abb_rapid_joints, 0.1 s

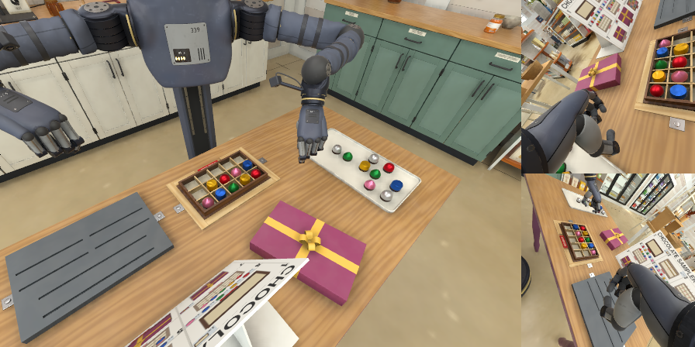R joints 80 70 -61 101 108 -78 -28, 501 -300 179, 0 0 -100, 50 87 0, 0, tips 17 35 107, 18 58 108, 7 43 74, -10 40 66, -21 39 60. L joints 78 64 -80 117 64 -60 35, 524 224 61, 1 0 -100, -92 39 -1, 22, tips 17 -22 106, 16 -74 108, 6 -44 74, -10 -40 66, -21 -39 59. Torso joints 644. Base. Camera 966 -67 515, -64 26 -72, 33 94 4
T_ROB_R: MoveAbsJ [79.9,69.7,-60.6,101.1,108.1,-77.5,-28.3], vmax, fine, tool0;
T_ROB_R: g_MoveTo 0.4;
T_ROB_R: Set_thumb [17.2,35.2,106.7];
T_ROB_R: Set_index [18.3,58.1,108.1];
T_ROB_R: Set_middle [6.5,43.1,73.9];
T_ROB_R: Set_ring [-10.1,40.1,65.8];
T_ROB_R: Set_little [-21.1,38.8,59.6];
T_ROB_L: MoveAbsJ [77.6,64.1,-79.8,117.5,64.2,-59.9,35.3], vmax, fine, tool0;
T_ROB_L: g_MoveTo 21.9;
T_ROB_L: Set_thumb [16.6,-21.9,106.3];
T_ROB_L: Set_index [16.4,-73.8,107.9];
T_ROB_L: Set_middle [6.0,-44.0,74.2];
T_ROB_L: Set_ring [-10.1,-40.2,65.9];
T_ROB_L: Set_little [-21.3,-38.7,59.5];
Set_torso [643.8];
Set_base [0.0,0.0,0.0];

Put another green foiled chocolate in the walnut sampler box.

T_ROB_R: g_MoveTo 1.0;
T_ROB_R: Set_index [18.2,58.0,108.1];
T_ROB_R: Set_middle [6.5,43.9,73.8];
T_ROB_R: Set_ring [-10.2,40.4,65.3];
T_ROB_R: Set_little [-21.6,39.5,58.9];
T_ROB_L: MoveAbsJ [76.1,71.8,-78.7,115.5,70.4,-55.7,25.0], vmax, fine, tool0;
T_ROB_L: g_MoveTo 20.8;
T_ROB_L: Set_thumb [16.6,-21.5,106.2];
T_ROB_L: Set_index [16.4,-72.8,107.9];
T_ROB_L: Set_middle [6.0,-43.0,74.2];
T_ROB_L: Set_ring [-10.0,-40.2,66.9];
T_ROB_L: Set_little [-21.3,-39.7,59.5];
Set_base [-0.2,0.0,0.0];
